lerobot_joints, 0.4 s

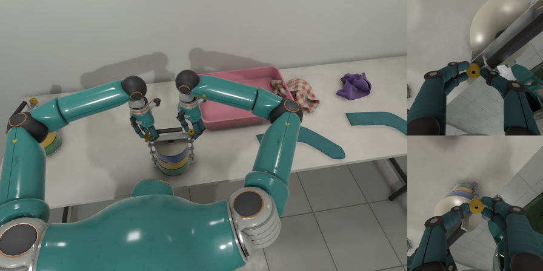R joints 83 54 -59 106 -90 98 28, 437 -142 208, -1 0 -100, -75 -66 1, 19, tips 0 -18 145, 12 19 146, -12 18 146. L joints 93 35 -66 95 89 -95 120, 436 11 208, 1 -1 -100, -75 -66 0, 18, tips 0 17 144, 12 -18 146, -12 -19 146. Torso joints 481. Base. Camera -156 -99 987, 58 -9 -81, -15 -99 0
{"right_j1.pos": 83.0, "right_j2.pos": 53.7, "right_j3.pos": -59.4, "right_j4.pos": 106.0, "right_j5.pos": -89.6, "right_j6.pos": 98.1, "right_j7.pos": 28.2, "right_grip.pos": 15, "right_thumb_x.pos": 0.0, "right_thumb_y.pos": -18.0, "right_thumb_z.pos": 144.8, "right_index_x.pos": 11.5, "right_index_y.pos": 18.8, "right_index_z.pos": 146.4, "right_middle_x.pos": -11.5, "right_middle_y.pos": 18.3, "right_middle_z.pos": 146.2, "left_j1.pos": 92.7, "left_j2.pos": 35.0, "left_j3.pos": -66.2, "left_j4.pos": 95.2, "left_j5.pos": 89.4, "left_j6.pos": -95.2, "left_j7.pos": 120.4, "left_grip.pos": 14, "left_thumb_x.pos": 0.0, "left_thumb_y.pos": 16.9, "left_thumb_z.pos": 144.4, "left_index_x.pos": 11.5, "left_index_y.pos": -17.8, "left_index_z.pos": 145.7, "left_middle_x.pos": -11.5, "left_middle_y.pos": -19.0, "left_middle_z.pos": 145.9, "t1.pos": 480.9, "forward.pos": 0.0, "left.pos": 0.0, "turn_left.pos": 0.0}

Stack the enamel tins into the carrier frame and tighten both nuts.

{"right_j1.pos": 83.5, "right_j2.pos": 54.4, "right_j3.pos": -60.5, "right_j4.pos": 106.1, "right_j5.pos": -89.1, "right_j6.pos": 97.0, "right_j7.pos": 79.6, "right_grip.pos": 2, "right_thumb_x.pos": 0.0, "right_thumb_y.pos": -13.4, "right_thumb_z.pos": 142.7, "right_index_x.pos": 11.5, "right_index_y.pos": 14.8, "right_index_z.pos": 145.1, "right_middle_x.pos": -11.5, "right_middle_y.pos": 13.7, "right_middle_z.pos": 144.9, "left_j1.pos": 92.5, "left_j2.pos": 35.7, "left_j3.pos": -66.4, "left_j4.pos": 96.0, "left_j5.pos": 89.6, "left_j6.pos": -94.4, "left_j7.pos": 68.6, "left_grip.pos": 2, "left_thumb_x.pos": 0.0, "left_thumb_y.pos": 12.0, "left_thumb_z.pos": 143.5, "left_index_x.pos": 11.5, "left_index_y.pos": -14.3, "left_index_z.pos": 144.8, "left_middle_x.pos": -11.5, "left_middle_y.pos": -14.7, "left_middle_z.pos": 145.1, "t1.pos": 481.1, "forward.pos": 0.0, "left.pos": 0.0, "turn_left.pos": 0.0}
